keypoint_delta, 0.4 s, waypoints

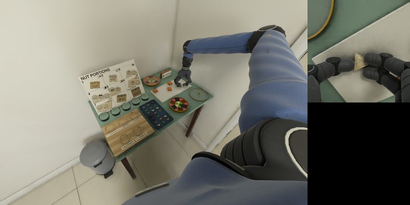R 260 721 866, 0 100 -1, -100 0 -6, 15, tips 0 -19 159, 15 18 160, -15 18 160. Base. Camera 1538, 0 74 67, 100 0 0

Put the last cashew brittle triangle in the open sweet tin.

R500498500488500499512500501t500505500i500492500m500492500 B500500500
